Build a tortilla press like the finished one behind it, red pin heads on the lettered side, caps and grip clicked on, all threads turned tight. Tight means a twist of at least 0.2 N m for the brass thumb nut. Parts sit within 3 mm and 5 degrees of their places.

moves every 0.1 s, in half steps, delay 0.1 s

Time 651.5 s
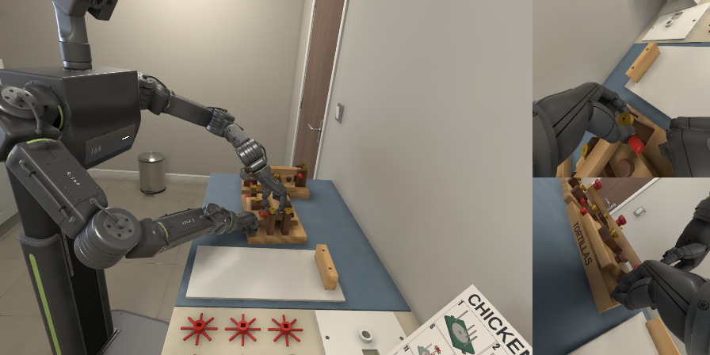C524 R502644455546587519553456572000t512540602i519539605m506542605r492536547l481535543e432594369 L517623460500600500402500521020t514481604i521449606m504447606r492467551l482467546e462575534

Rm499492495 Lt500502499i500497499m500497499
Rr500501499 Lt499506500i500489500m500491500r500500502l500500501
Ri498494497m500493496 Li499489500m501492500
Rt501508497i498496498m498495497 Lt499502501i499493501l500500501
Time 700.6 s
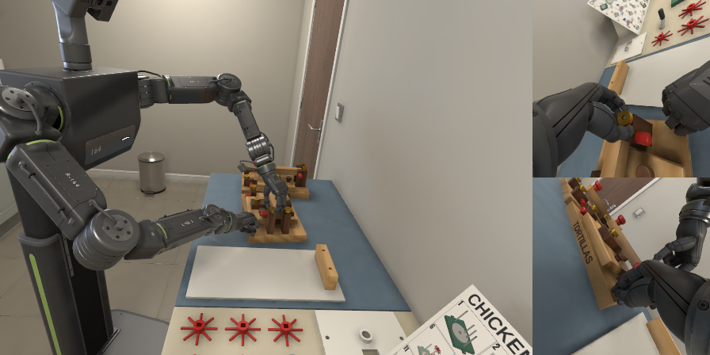C524 R501645456546586521553455572000t514545601i521549607m504534601r491536549l482535544e431595369 L517623462500600500425500566022t513479604i520444606m505444606r492466555l482467550e468544535

Rr500500499 Lt500496500
Lt501484495i499510497m500510496r500500499l500500499
Rm500499500 Lt504467484i498521492m499519490r500500497l500500498
Rt500506497l500501499 Lt505466482i497522491m499521489l501500498
R505530497t500503498i497485495m500501501r500501499 Lm500519490l501500498
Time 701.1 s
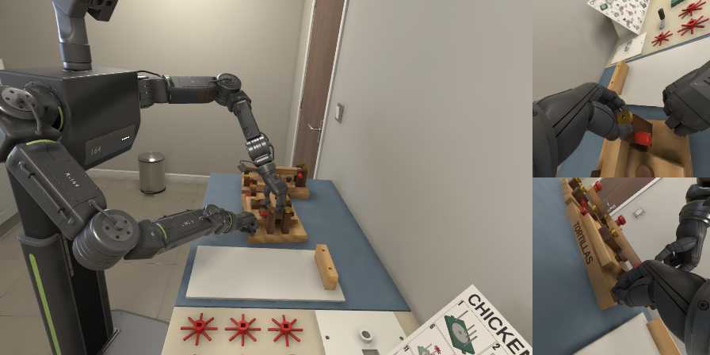C524 R501645456546586521552455572000t514545601i521549607m504535601r492536548l482535543e431595369 L517623462500600500425500566017t512475604i521445605m504446605r492466554l482467549e467544535

Rt499494502i499490497m501505503r500501498l500501499 Lt506468483m500518491r500500498l501500498
Rt499492502i499491498m500506503r500500501l501499501 Lt507464479i497523490m498520489r500500498l500500498
Rt498494501m500505503r500499502l501499502 L502500501t508460475i497525489m498522488r500500498l500500498
Rt499500499i497488496m500502501r500499503l501499503 Lt509457470i496527486m501524486r500500498l500500498
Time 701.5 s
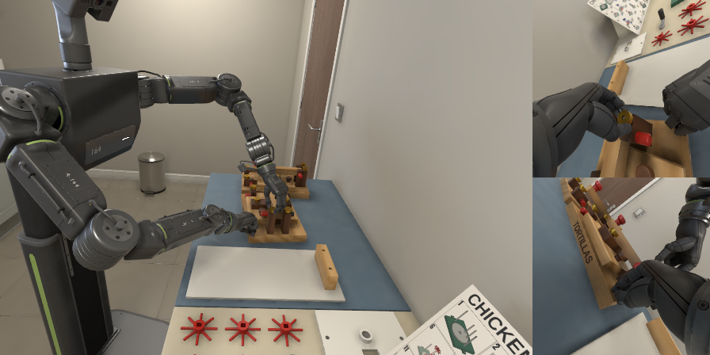C524 R501645455546586521552455572000t515543601i522549607m505535602r492536547l482535543e431595369 L517624462500600500425500567016t511475603i520446605m503447605r492466552l483467547e468544535

Rt500507497i496485494m500499499l500500501 Lt508461475i495525489m500522488r500500498
Rt500509496i496484494m500498499r500500499 Lr500500498l500499498
Rt500509497l500500499 Lt507466482i496522491m499518491r500499498
Rl500500498 Lt508464480i497523490m499520490
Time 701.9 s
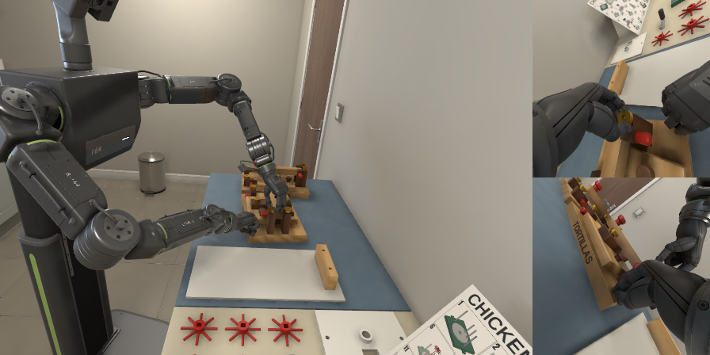C524 R501645456546586521553455572000t514543601i521547607m504534601r492535549l482535545e431595370 L517624462500600500425500567015t511474603i519446605m505447605r492466549l482467545e467544535

Rr500501499 L502500501t509460475i498526488m500522488l500499499
Rt500504498i496486495m500501501 Lt510457470i498528486m501523486r500499499
Rt500502499i496487496m500502501
Rm500501501r500499500l500500501 Lt508460475i495525488m500521488
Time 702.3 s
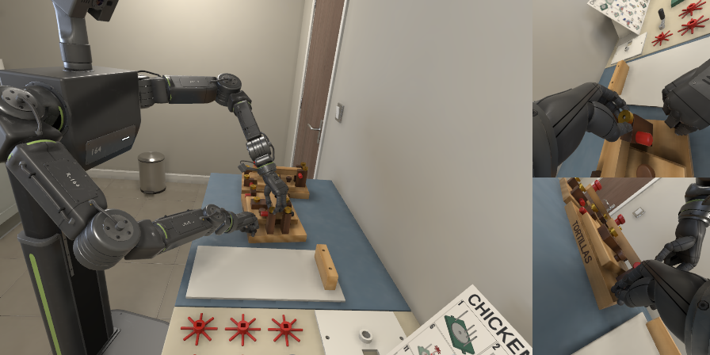C524 R502645455546586521553455572000t514545601i522548607m504535602r492536547l482535543e431595369 L517624462500600500425500567015t511474603i521446605m504448605r492465548l482465543e467544535

R501530498t499498500i496489496m500503501r500500499l500501499 Lt510457470i496527486m500523486r499499499
Rt499493502i498491497m501505502r499500500l501500500
Rt499496501i498490497m501504502r500499502l501499502
Rt500504498i497487495m500501501
Rt500509496i496485495m500499500r500500501l500500501 L500498500502510501500e499500502
